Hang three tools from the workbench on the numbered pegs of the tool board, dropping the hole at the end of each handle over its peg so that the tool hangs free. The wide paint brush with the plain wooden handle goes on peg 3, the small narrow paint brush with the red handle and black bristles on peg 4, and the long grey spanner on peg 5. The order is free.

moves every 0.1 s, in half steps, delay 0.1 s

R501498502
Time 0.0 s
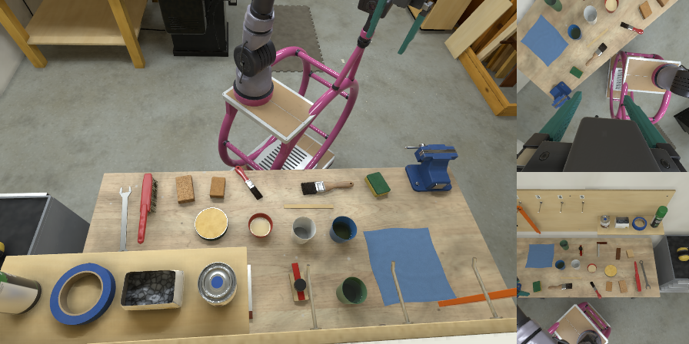C559 R585606410500600500425500567080e517568474

R494502499
R483508495500498500500
R466518489500496500500
R447530481500494500496
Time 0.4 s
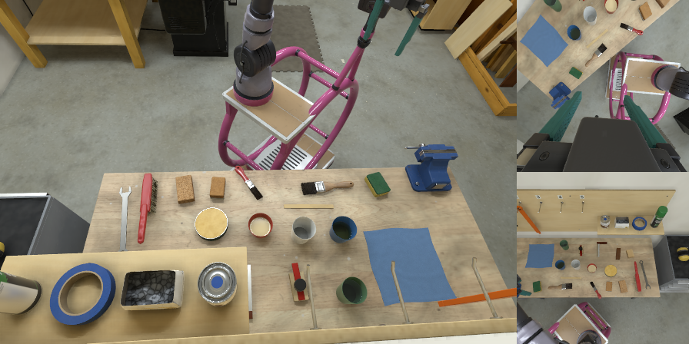C559 R581609408500600500424500566080e515568476

R427540474500490500500
R414546469500488500495
R410550467500490500500
R407552467498490501500
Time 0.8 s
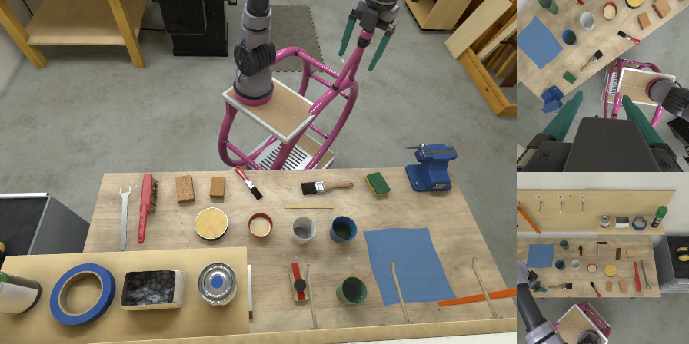C559 R566617403501600500420500560075e510567479

R407550467498488501500
R407550467500488500496
R407552464500488500500
R407550464498488501500
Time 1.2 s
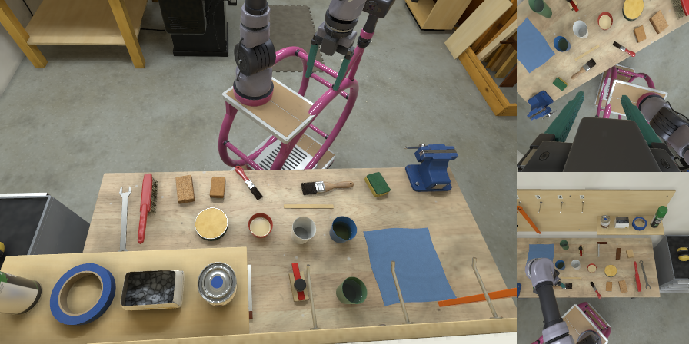C559 R546629395501600500415500553071e505567483

R407550467498488501500
R408550466498490501496
R408552466500490500500
R408550466500488500500
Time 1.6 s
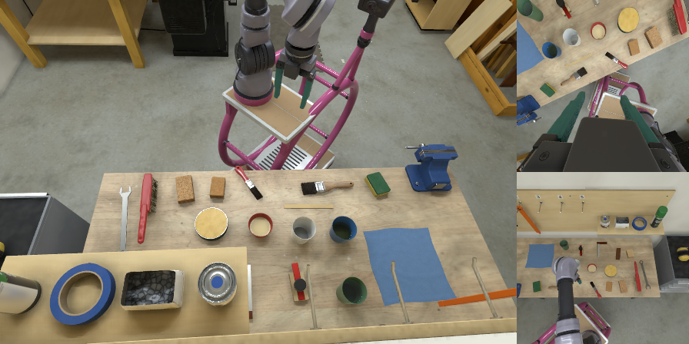C559 R525640388501600500411501546067e504567482

R407552467500488503500
R408550466498490501497
R408552466498490501500
R408550466498488501500
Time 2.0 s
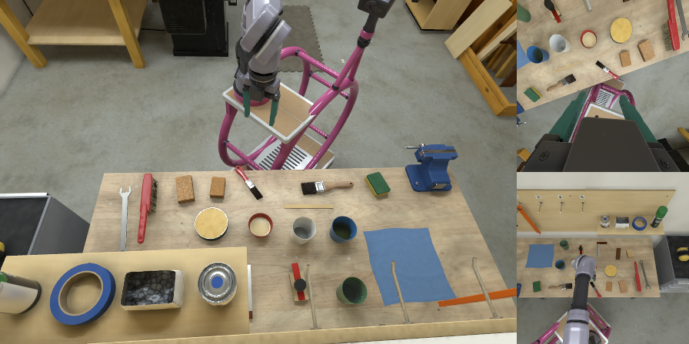C559 R503653379501600500407501537064e505567474

R407550467500488500500
R406552466500488500496e510512438
R408552466498488501500
R410550465500488503500
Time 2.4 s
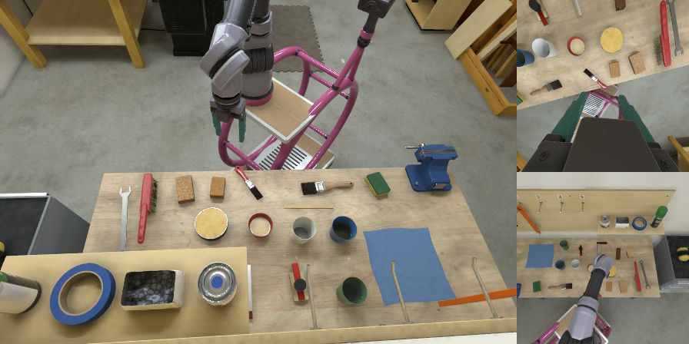C559 R485663373501600500404501529060e506569464

R406550466498490501500
R407552467498490501496
R407550467498488501500
R408550466498488501500
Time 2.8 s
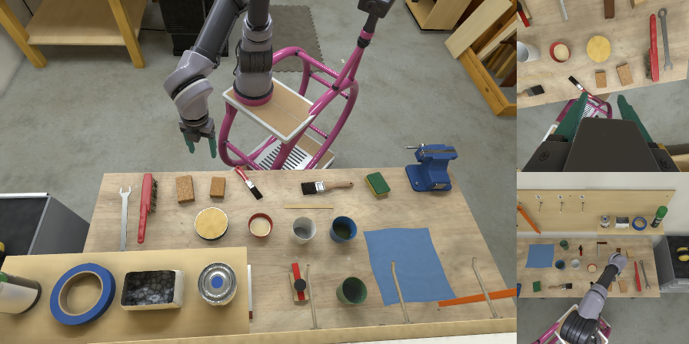C559 R464674366500600500402500522056e504574448

R408550466498488501500
R408550466498488501497
R407550467498490501500e458546429
R407550467498490501500
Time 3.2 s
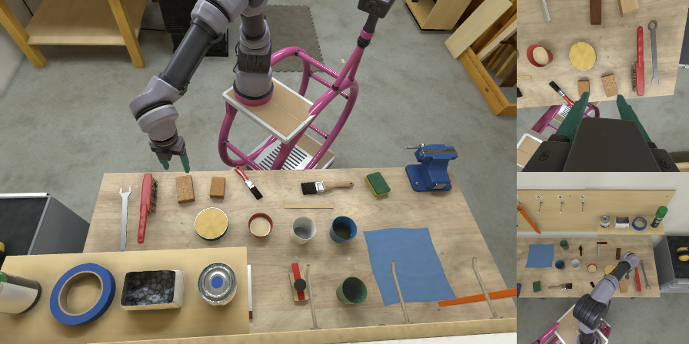C559 R441687357500600500401500512053e494584428

R408550466498488501500
R408552466500488500496
R408552466500488500500
R410552467498488501500
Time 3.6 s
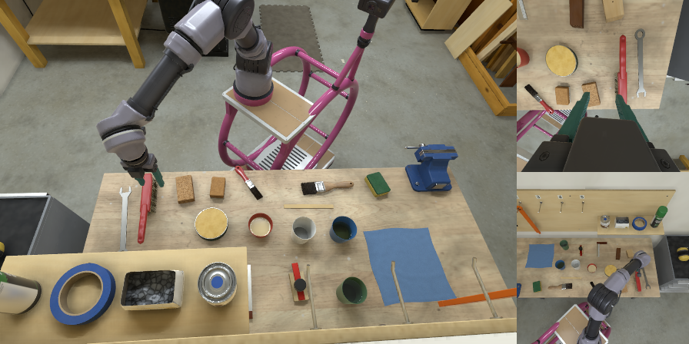C559 R424697350501600501400501504049e484593418

R411554469498488501500
R418560468498488501500
R423570472498486501500
R430576474498486501500e441580465
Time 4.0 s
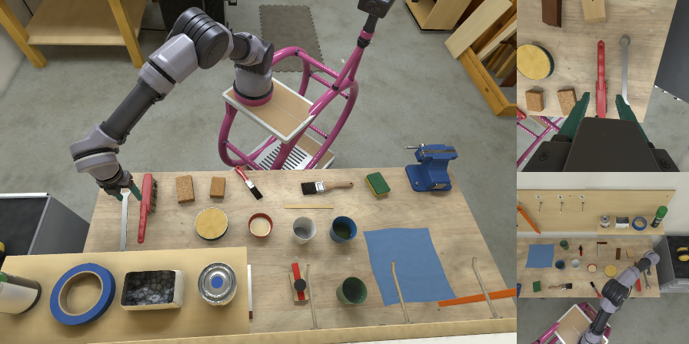C559 R403713343501600501400501493049e466612407

R436582477498486501500e447584469
R443586477498486501500
R455582482498488501500
R467580488498490501500
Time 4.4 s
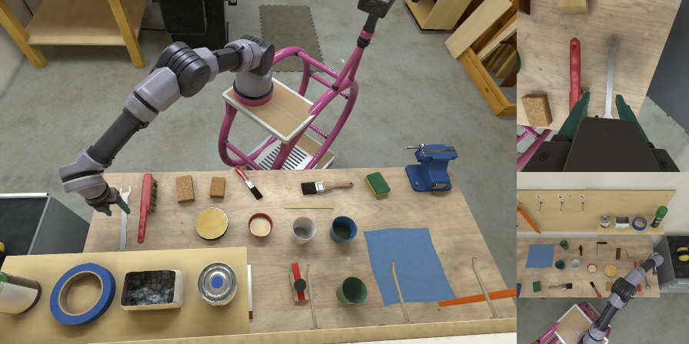C559 R391729339501600501401501484049e456627402

R481568492
R493554498498498501500
R500534500498498501500
R501516502
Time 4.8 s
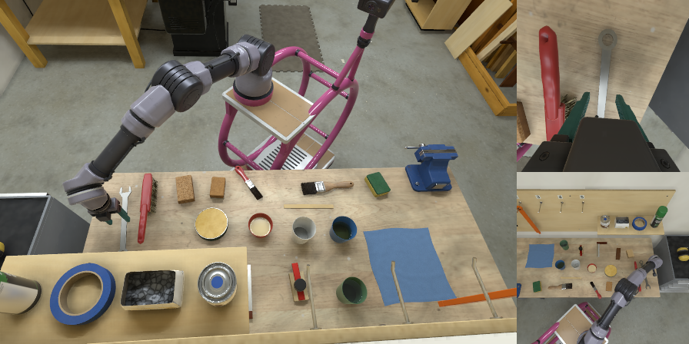C559 R387743337500600500402500480049e450639399

R503504500
R503500500
hold
hold
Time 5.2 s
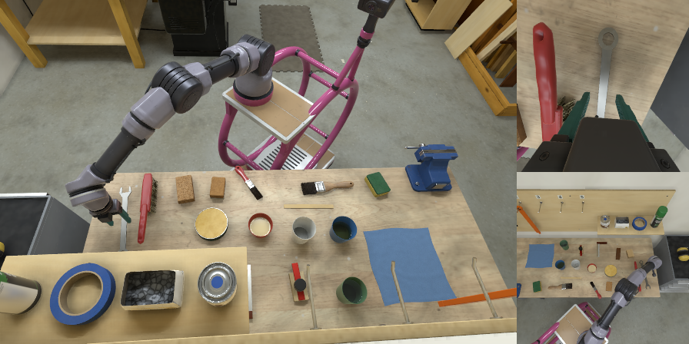C559 R387745337500600500402500480049e450640399

hold
hold
hold
R504494502
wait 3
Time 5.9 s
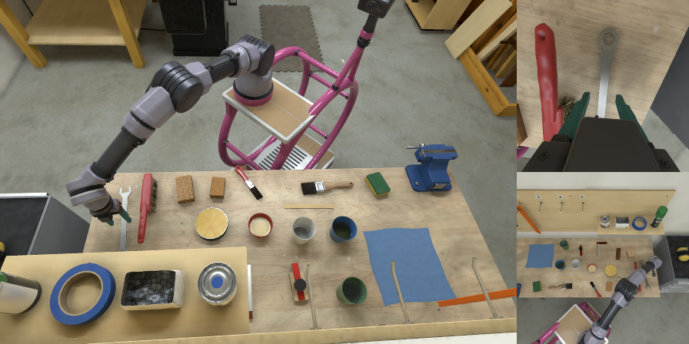C559 R387745337500600500402500480049e450639399

hold
R501504502
R502512499
R502526499
R500532497
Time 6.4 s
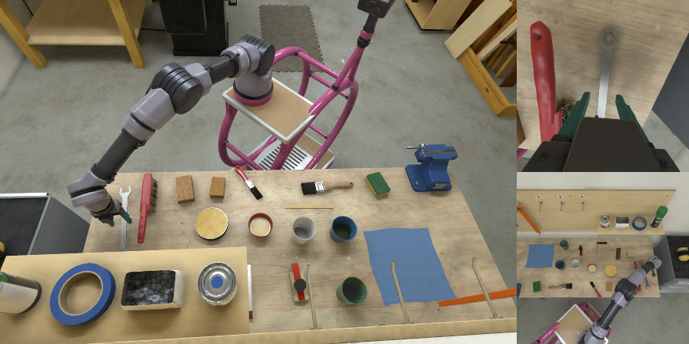C559 R387748337500600500402500480049e450642399

R500528497
R502518499
R503508500
hold
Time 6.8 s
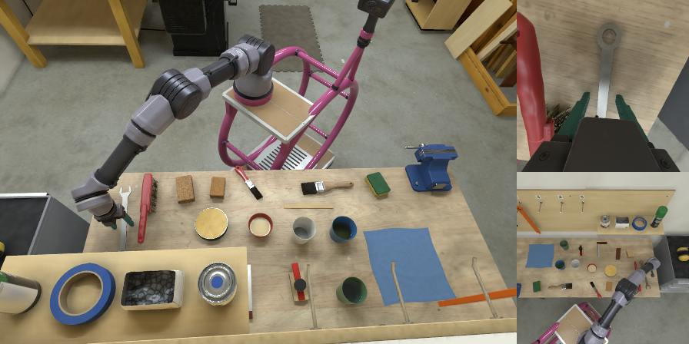C559 R387753337500600500402500480049e449645398

hold
R501496502500500500460
R501496502500500500460
R501496502500500500460
hold
R501498502500500500478
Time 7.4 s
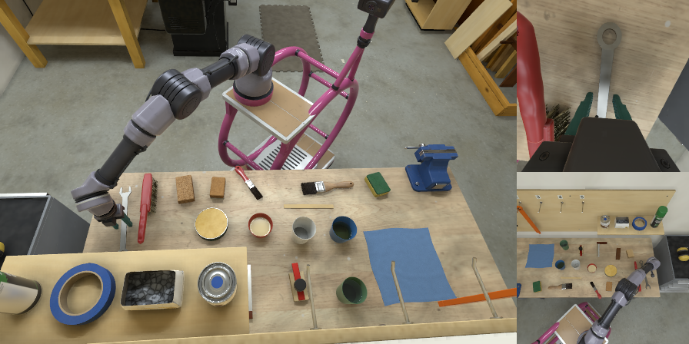C559 R387753337500600500402500480019e449645398

hold
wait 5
R503486500
R507472499
R513446497
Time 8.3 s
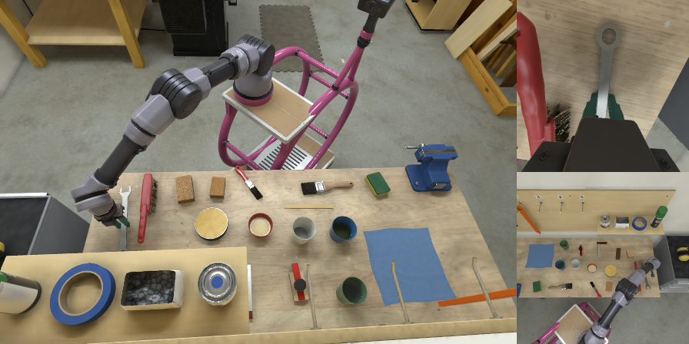C559 R388751337500600500402500480019e449645398

R517426499
R524408501498500501500e533436509
R532402505
R545404502496502501500
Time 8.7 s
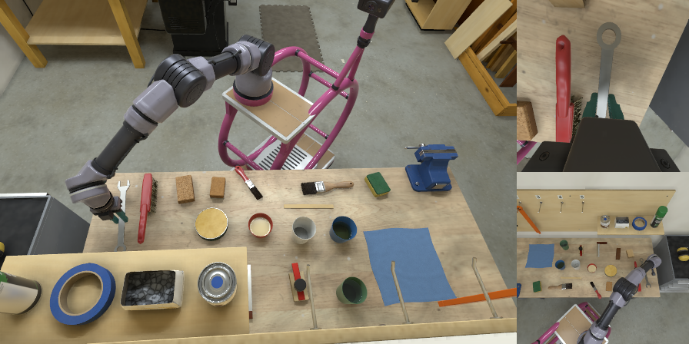C559 R393733336500600499402499480019e456630400

R557412500493502503500
R573424498488502507500
R584434496485502507500
R592438496483502508500
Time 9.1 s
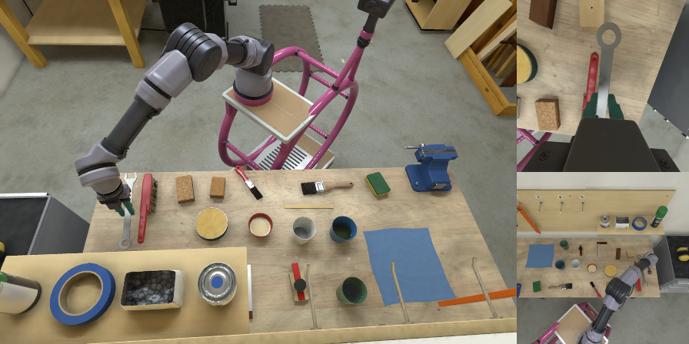C559 R407717336496599490402494482019e468610407

R593440494483502508500
R593438492483504508500
R593440492483504508500
R596438492482502509500e576442547
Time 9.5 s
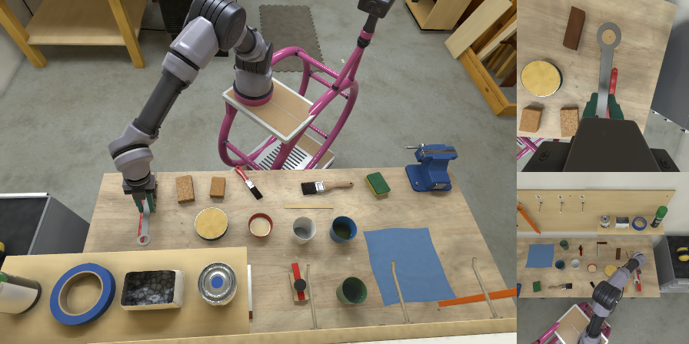C559 R424706334490597479402487486019e480598414

R595438493481502508500e573448549
R593438492481502505500
R595440490481502505500
R595440488480502503500
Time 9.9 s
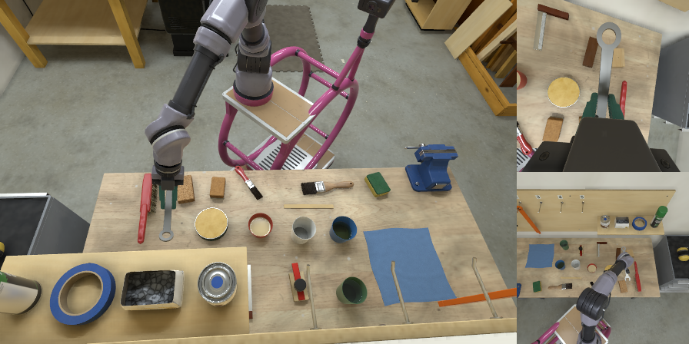C559 R447693331484592463403479490019e498584427

R595438488477502500500
R594438489476500499500
R596438489473500498500
R598438488473500496500
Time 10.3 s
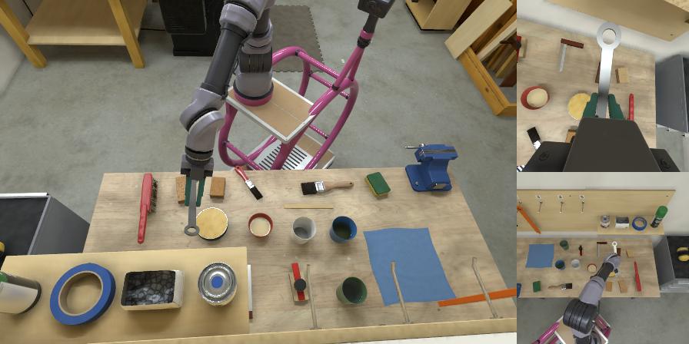C559 R467680328484583447403478495019e507577440

R597438486473498496500
R598436485472496494500
R598436485470496491500
R598436485468496489500
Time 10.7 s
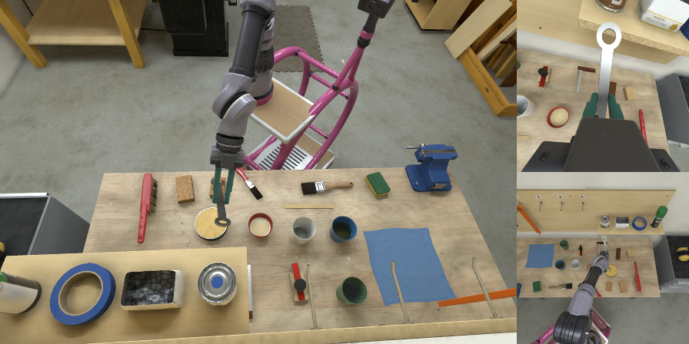C559 R485669325487573433402481497019e511574449

R598436485467496488500
R600436484469496487500
R599436482469496487500
R595440475470494488500
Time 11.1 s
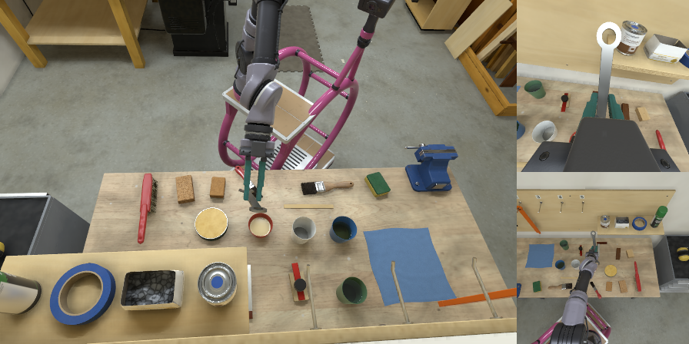C559 R509654320496554416400491499019e512571458

R586442467470494488500
R568454450476496489500
R551466433481496489500
R534482414488496492500
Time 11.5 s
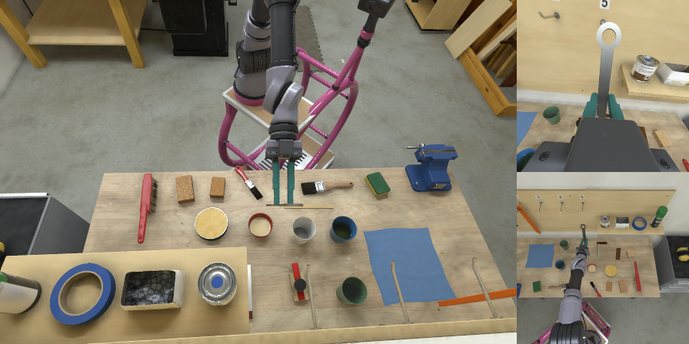C559 R523645312502539408400497497019e513571456

R517490407492496496500
R507496420
R504498438
R503496459
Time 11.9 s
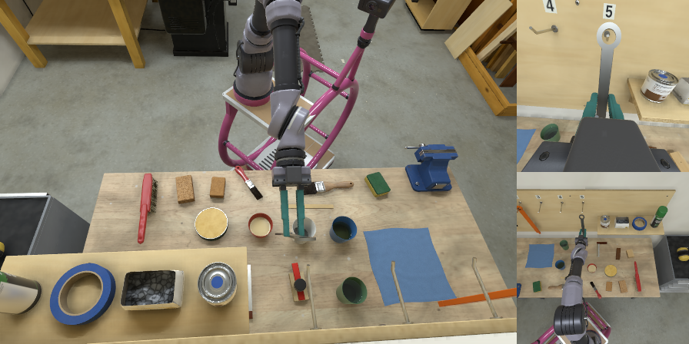C559 R526644293505534406400500495019e514577441

R501498476
R501496489
hold
hold
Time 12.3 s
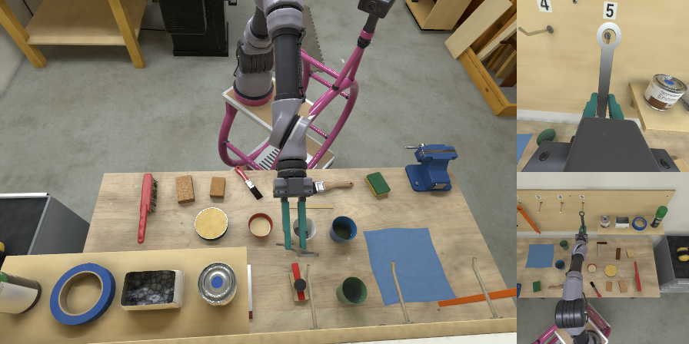C559 R526644288505534406400500495019e515580435

hold
hold
hold
R500496503
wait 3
R500498497
R501500489497500500500
